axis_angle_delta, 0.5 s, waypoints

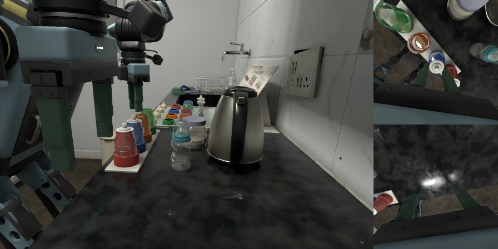R 402 -431 179, 0 1 -100, -1 -100 -1, 89. L 349 -37 142, 1 -1 -100, 58 -81 2, 34. Base. Camera 534 -680 276, -5 96 -27, 100 6 3

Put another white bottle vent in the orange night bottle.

right position: 0.0 0.1 0.0; rotation: -0.90 0.43 0.00 0.1
left position: 6.6 17.2 0.9; rotation: -0.70 0.62 0.35 0.1
base: 0.0 0.0 0.0
